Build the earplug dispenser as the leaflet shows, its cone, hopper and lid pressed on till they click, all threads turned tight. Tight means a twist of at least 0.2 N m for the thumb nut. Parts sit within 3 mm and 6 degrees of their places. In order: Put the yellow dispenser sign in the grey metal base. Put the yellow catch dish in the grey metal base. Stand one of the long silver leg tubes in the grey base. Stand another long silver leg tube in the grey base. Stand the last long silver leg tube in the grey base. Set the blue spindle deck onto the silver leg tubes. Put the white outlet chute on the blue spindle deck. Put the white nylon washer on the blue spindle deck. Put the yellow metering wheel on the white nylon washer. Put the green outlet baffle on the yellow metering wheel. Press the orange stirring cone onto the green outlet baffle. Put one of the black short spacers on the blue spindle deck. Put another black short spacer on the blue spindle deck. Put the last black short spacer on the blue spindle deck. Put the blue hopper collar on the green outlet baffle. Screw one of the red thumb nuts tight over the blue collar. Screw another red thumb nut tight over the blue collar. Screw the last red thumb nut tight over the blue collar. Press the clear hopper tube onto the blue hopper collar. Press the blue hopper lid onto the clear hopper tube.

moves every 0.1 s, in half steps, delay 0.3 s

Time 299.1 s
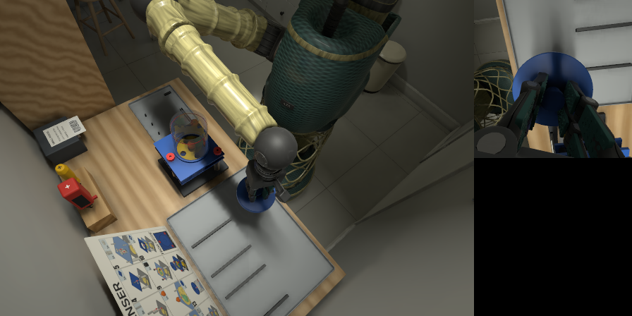C562 R528666318500600499403500474026e457602419

R430432555
R430442555
R428458555
R428474555
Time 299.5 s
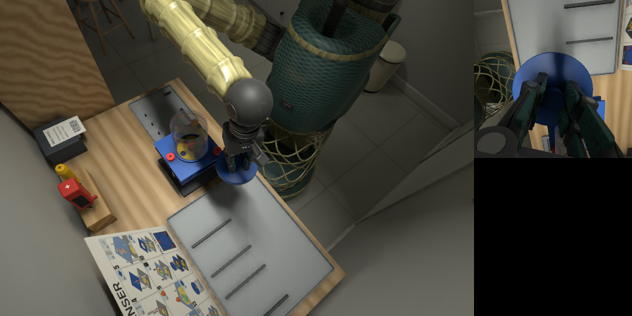C562 R512648331500600500403500474026e450599437

R430490555e461524567
R432498555500498500500
R438506548
R451510539502500500500
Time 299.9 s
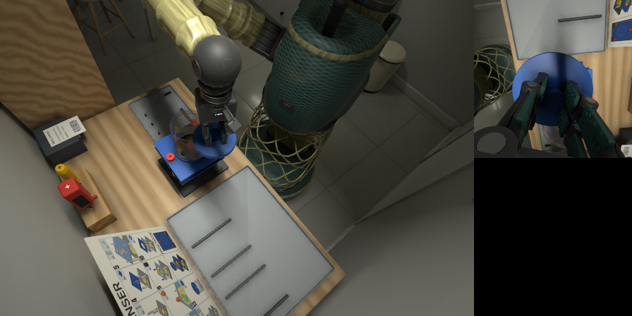C562 R497640343500600500403500474026e442601452

R466514528
R477514518
R487512511
R496510504
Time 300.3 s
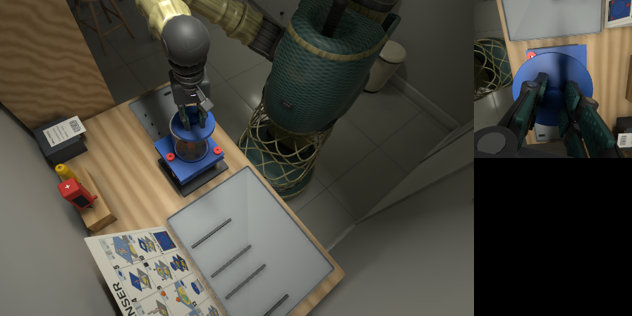C562 R484642353501600500404500473026e437606463

R502506498
hold
hold
hold
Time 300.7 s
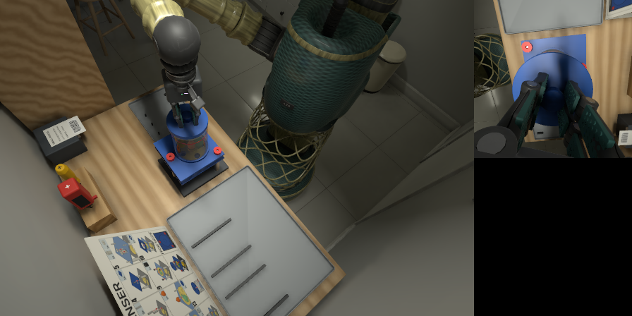C562 R482645355500600500404500473026e436608465

R502504500
R504506498
R502506498
hold
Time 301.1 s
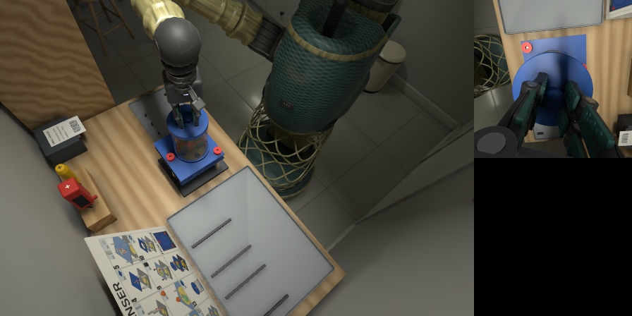C562 R482645355500600500404500473026e436608465

hold
R502500500
hold
hold
R502500500
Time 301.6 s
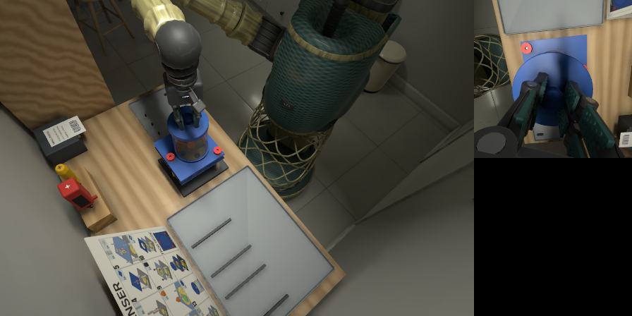C562 R482646355500600500404500473026e436608465

R502502502
hold
R500500500
R500500500
R500502498
hold
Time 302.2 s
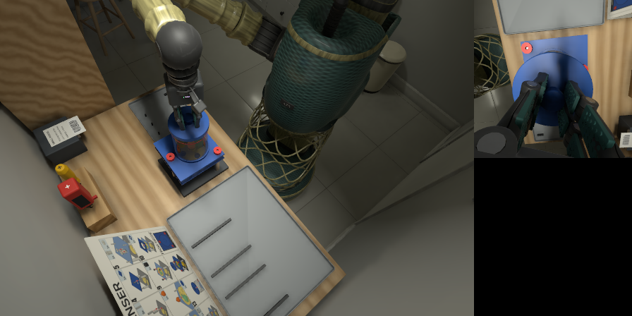C562 R482647355500600500404500473026e435608465

R502500500
hold
hold
hold
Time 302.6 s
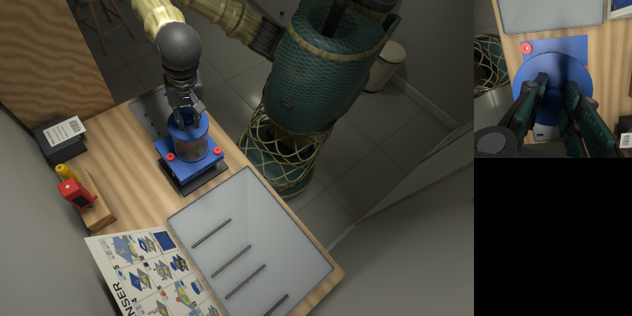C562 R482647355500600500404500473026e435608465

hold
hold
R502500498
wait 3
R502502500
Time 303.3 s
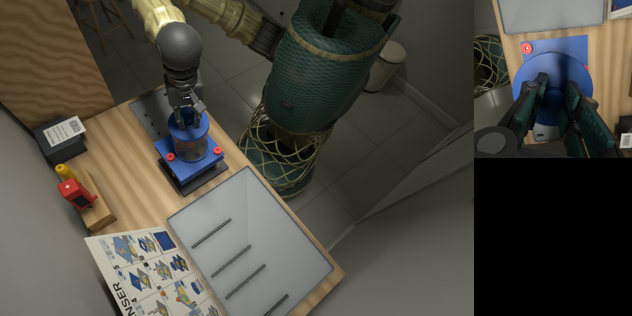C562 R482647355500600500404500473026e436608464

R502508500
R502516500
R502522500
R502522500
R502524500
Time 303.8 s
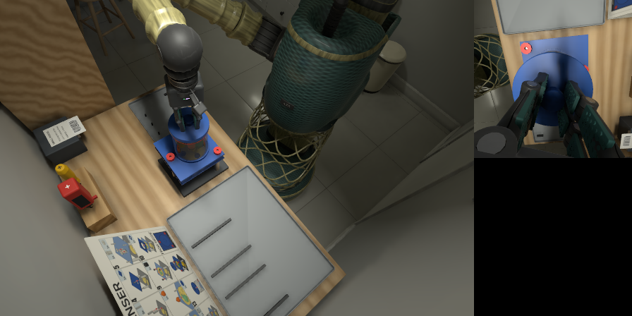C562 R482648355500600500404500473026e435608465

R502524500
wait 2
R502516500
R502506500
R502502500
R502498500
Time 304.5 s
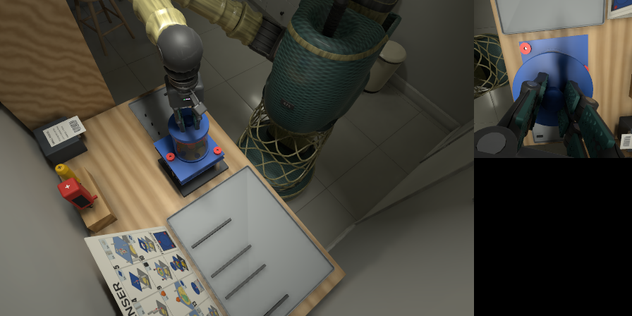C562 R482648355500600500404500473026e435608465

R502496500
hold
hold
R502498500
R502500500500500500518
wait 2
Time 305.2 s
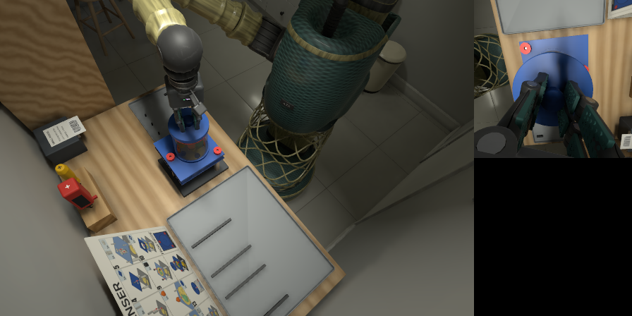C562 R482648355500600500404500473026e435608465

hold
hold
hold
R502490500
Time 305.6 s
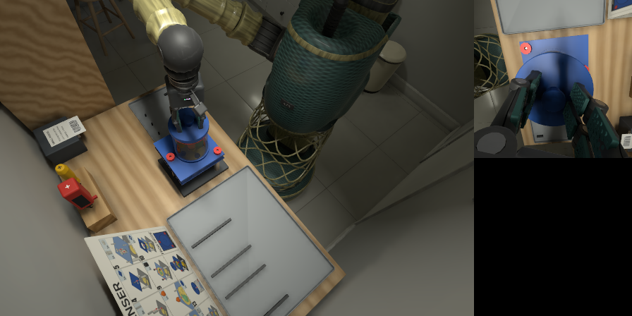C562 R482648355500600500404500473044e435608465

R502480500
R502470500
R504468500e504494496
R513466509
